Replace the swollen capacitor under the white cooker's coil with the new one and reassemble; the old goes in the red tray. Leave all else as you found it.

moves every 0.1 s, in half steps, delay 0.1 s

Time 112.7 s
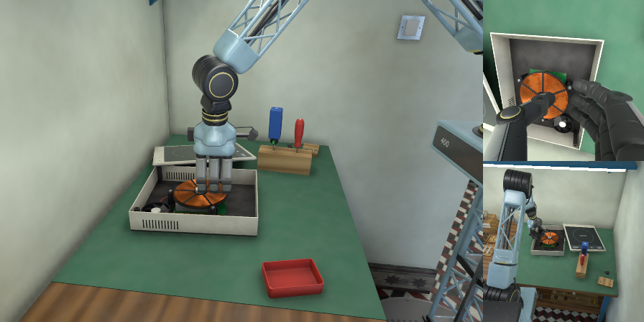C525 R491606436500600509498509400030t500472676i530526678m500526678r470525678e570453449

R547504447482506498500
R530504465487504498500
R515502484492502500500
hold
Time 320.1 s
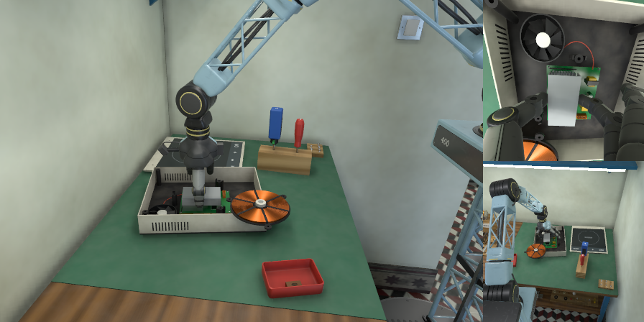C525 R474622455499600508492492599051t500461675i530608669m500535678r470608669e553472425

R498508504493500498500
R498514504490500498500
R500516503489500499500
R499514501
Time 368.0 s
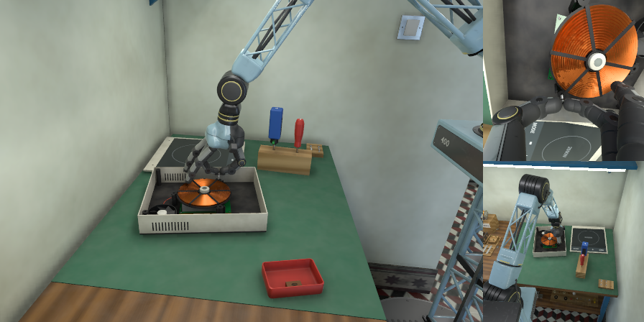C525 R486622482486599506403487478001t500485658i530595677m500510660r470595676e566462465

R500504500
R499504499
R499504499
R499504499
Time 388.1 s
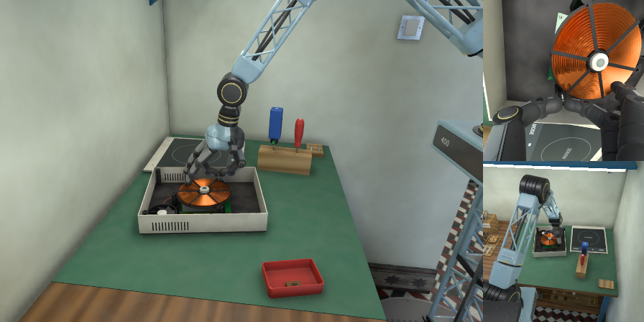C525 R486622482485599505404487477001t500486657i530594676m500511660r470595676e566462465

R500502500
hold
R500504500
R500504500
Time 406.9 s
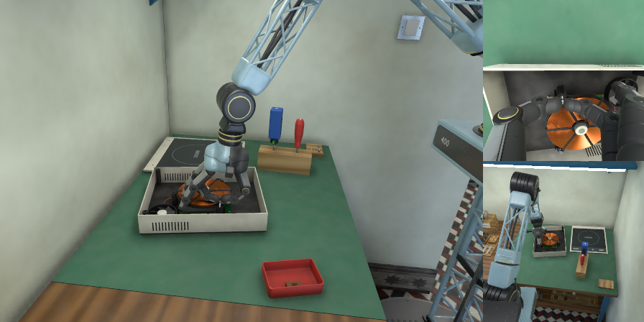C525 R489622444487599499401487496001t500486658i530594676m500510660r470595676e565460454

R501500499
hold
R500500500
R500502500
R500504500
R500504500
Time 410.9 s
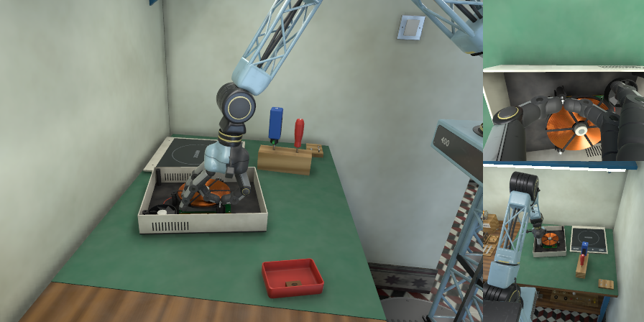C525 R489623443487599499401487496001t500486658i530594676m500510660r470595676e565460453

R500504500t500507496m500488492
R500500500
hold
hold
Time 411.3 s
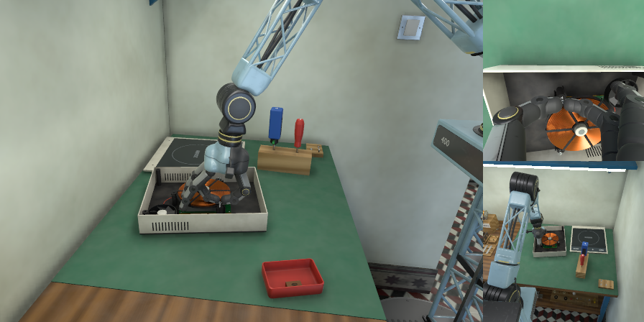C525 R489623443487599499401487496001t500486658i530594676m500510660r470595676e565460453

hold
hold
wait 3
R500498500
R500498503
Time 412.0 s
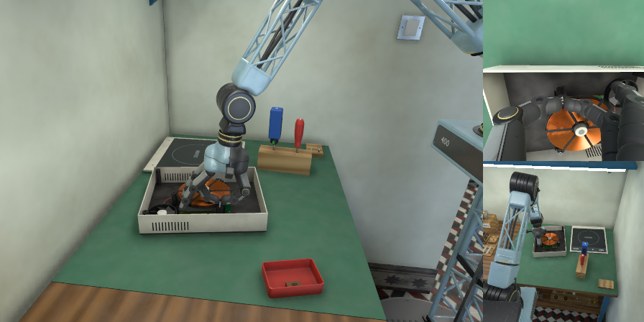C525 R489623443487599499401487496001t500486658i530594676m500510660r470595676e565460453

R501498504
R503500503
hold
hold
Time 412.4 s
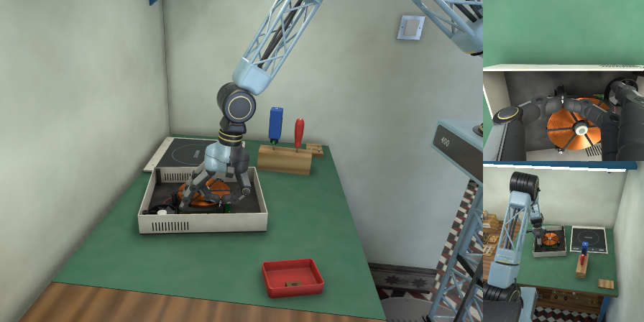C525 R489622444487599499401487496001t500486658i530594676m500510660r470595676e565459454

R500502500
hold
R500504500
R500504500
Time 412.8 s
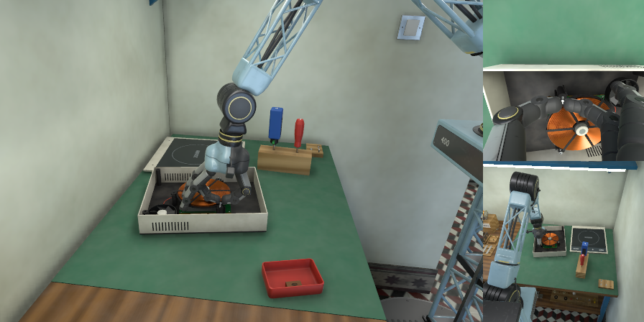C525 R489623444487599499401487496001t500486658i530594676m500510660r470595676e565460454

R500500500
hold
hold
hold
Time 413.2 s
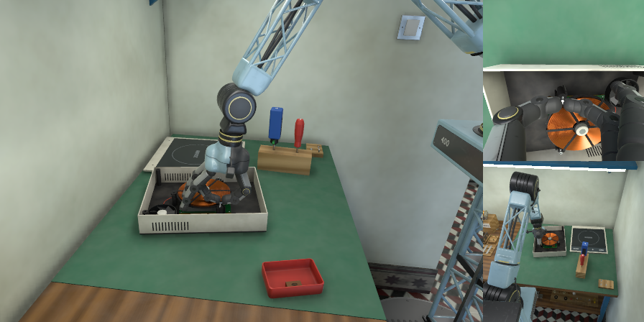C525 R489623444487599499401487496001t500486658i530594676m500510660r470595676e565460453

hold
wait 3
R499498501
hold
R497498500
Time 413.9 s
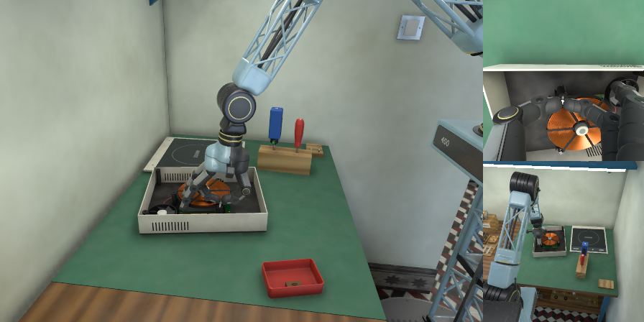C525 R489623444487599499401487496001t500486658i530594676m500510660r470595676e565460454

hold
hold
hold
hold
R499502501
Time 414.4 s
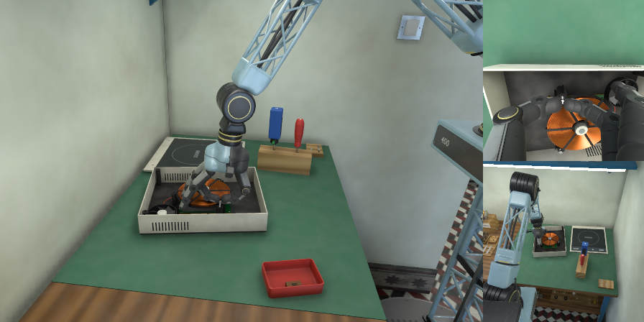C525 R489622444487599499401487496001t500486658i530594676m500510660r470595676e565460454

R499504501
R500504500
R500500500
hold
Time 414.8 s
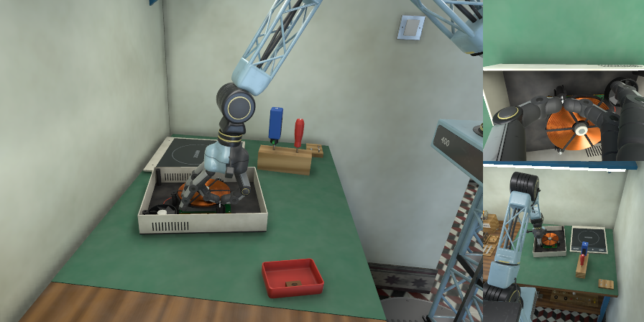C525 R489623444487599499401487496001t500486658i530594676m500510660r470595676e565460454

hold
hold
hold
hold
R500496500
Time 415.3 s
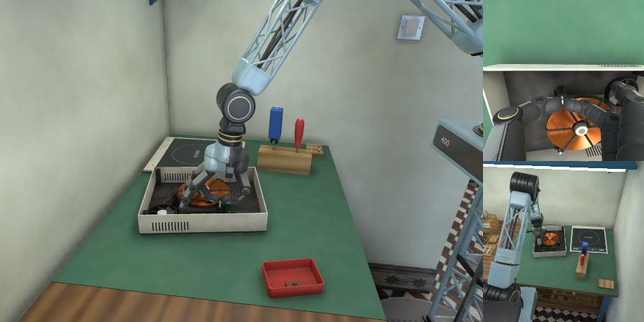C525 R489623444487599499401487496001t500486658i530594676m500510660r470595676e565460454

R500490500
R500488500
R500488500
R500490500
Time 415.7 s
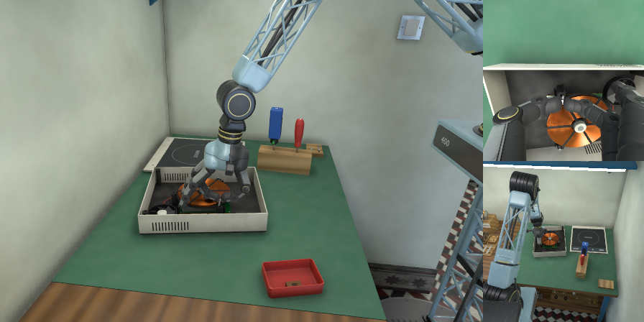C525 R489620444487599499401487496001t500485658i530594676m500510660r470595676e566458454

R500490500
R501492501
hold
hold
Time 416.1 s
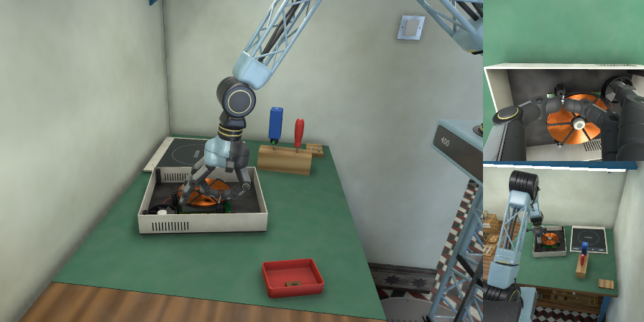C525 R489619444487599499401487496001t500485658i530594676m500510660r470595676e567457454

hold
R500502500
R503506500
R506510500
R503510500
R500508500
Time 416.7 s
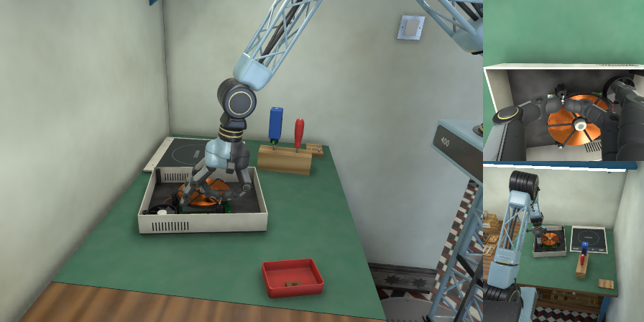C525 R489621444487599499401487496001t500485658i530594676m500510660r470595676e566458454

R500506500
R501506499
R501506499
R500506500
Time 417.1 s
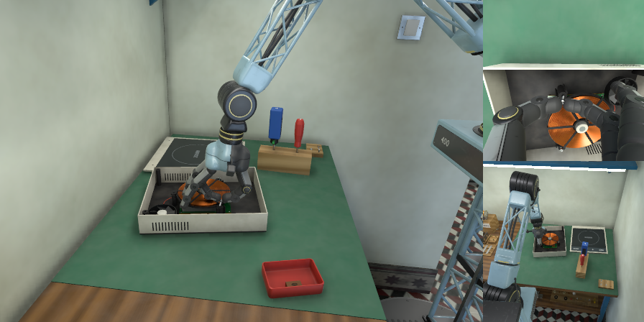C525 R489622444487599499401487496001t500485658i530594676m500510660r470595676e565459453

R500504500
hold
R500500500
R497500500
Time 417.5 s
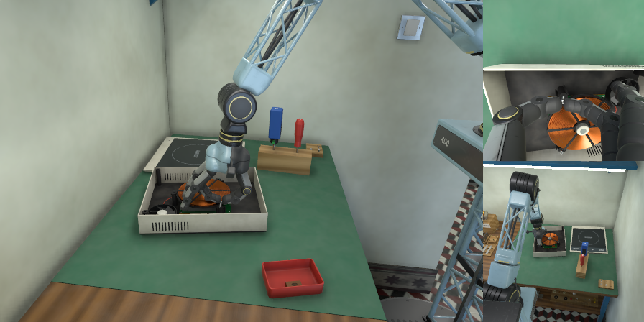C525 R489623444487599499401487496001t500485658i530594676m500510660r470595676e565459453

R494500500m500489494
R494500500
R501500501
hold
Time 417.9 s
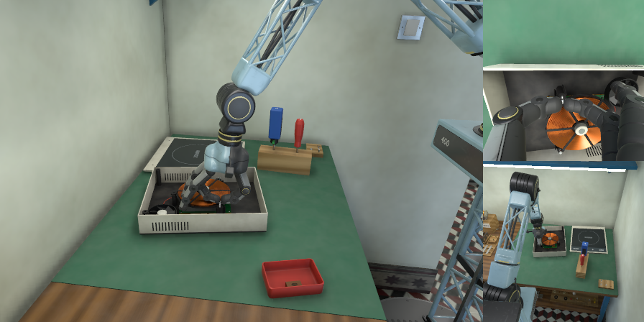C525 R489623444487599499401487496001t500486658i530594676m500510660r470595676e565460454

R503500500
hold
hold
hold
R500494500
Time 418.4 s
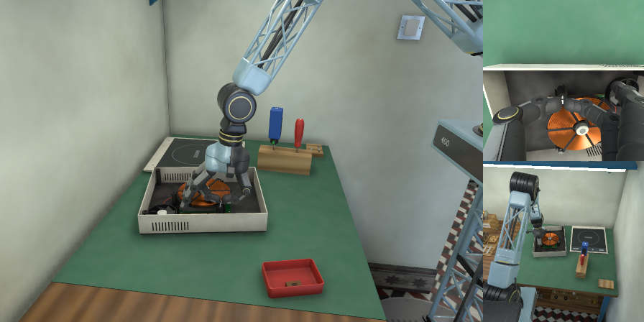C525 R489623444487599499401487496001t500486658i530594676m500510660r470595676e565460453

R500490500
R500488500
R500488500
R500488500
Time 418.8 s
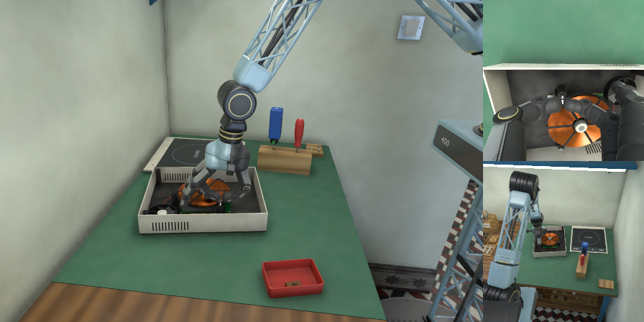C525 R489620444487599499401487496001t500486658i530594676m500510660r470595676e566458454

R500490500
R500494500
hold
hold
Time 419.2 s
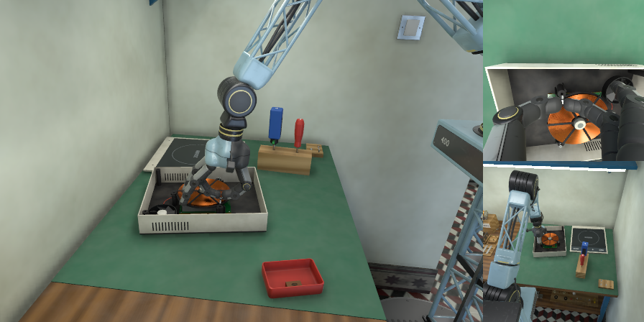C525 R489619444487599499401487496001t500486658i530594676m500510660r470595676e567457454

hold
R500504503
R500508503
R499510501
R500508500
R500506500
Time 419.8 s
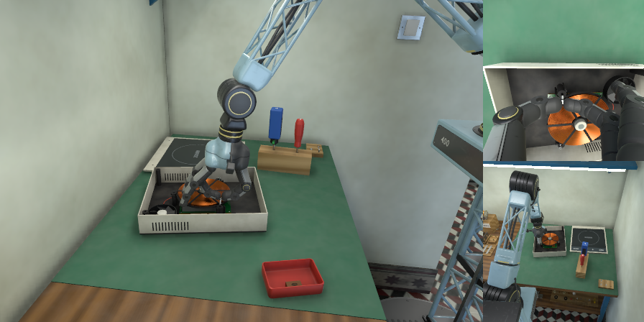C525 R489621444487599499401487496001t500486658i530594676m500510660r470595676e566458454

R500506500
R500506500
R500506500
R500500500
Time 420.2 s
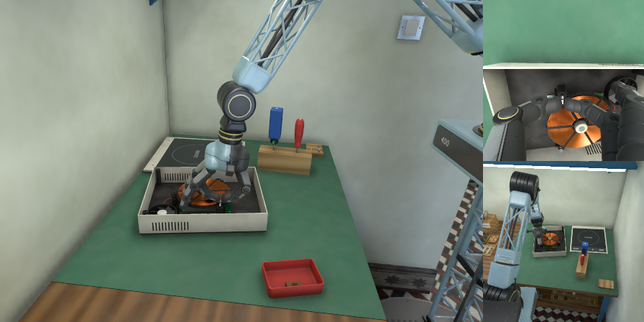C525 R489622444487599499401487496001t500486658i530594676m500510660r470595676e565459454

R501502499
hold
hold
hold
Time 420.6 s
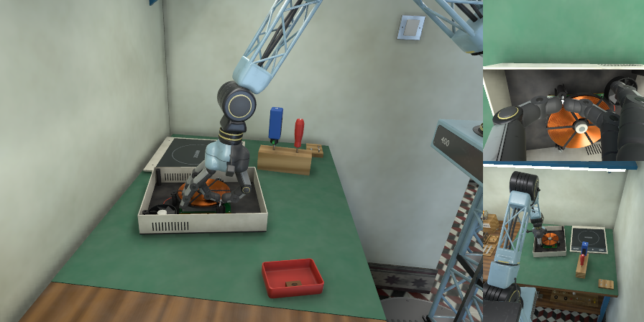C525 R489622444487599499401487496001t500486658i530594676m500510660r470595676e565459454

hold
R501500501
R501496501
R500492500
